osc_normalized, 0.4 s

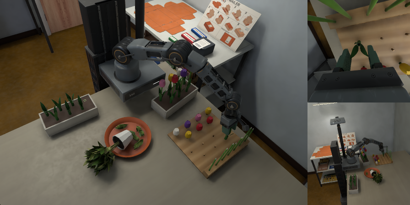R 649 255 101, 25 1 -97, 1 -100 0, 45. Base. Camera 895 -476 1058, -49 41 -77, 59 81 5

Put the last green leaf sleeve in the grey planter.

[-0.008, -0.049, 0.471, 0.000, 0.000, -0.028, 0.08, 0.000, 0.000, 0.000]
